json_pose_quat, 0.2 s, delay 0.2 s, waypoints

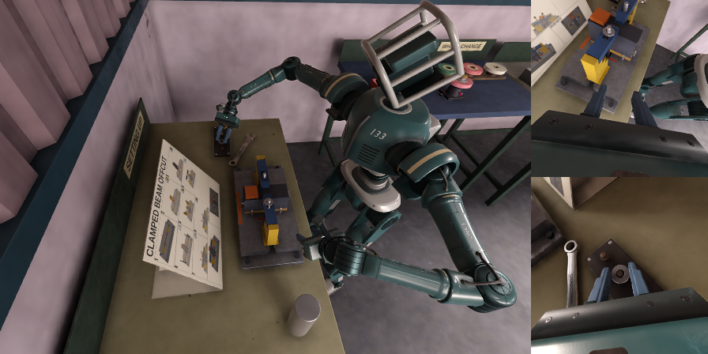R 492 -460 38, 50 51 -70, 71 -70 0, 32. L 408 206 185, -1 -72 -69, -100 1 0, 44. Base. Camera 712 516 896, -29 -60 -75, -92 38 5
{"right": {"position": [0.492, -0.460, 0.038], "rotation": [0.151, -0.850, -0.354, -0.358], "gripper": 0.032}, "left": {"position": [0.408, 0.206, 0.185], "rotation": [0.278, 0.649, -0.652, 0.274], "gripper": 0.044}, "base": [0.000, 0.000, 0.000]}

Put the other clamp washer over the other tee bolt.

{"right": {"position": [0.492, -0.460, 0.050], "rotation": [0.153, -0.851, -0.354, -0.358], "gripper": 0.000}, "left": {"position": [0.408, 0.205, 0.185]}}
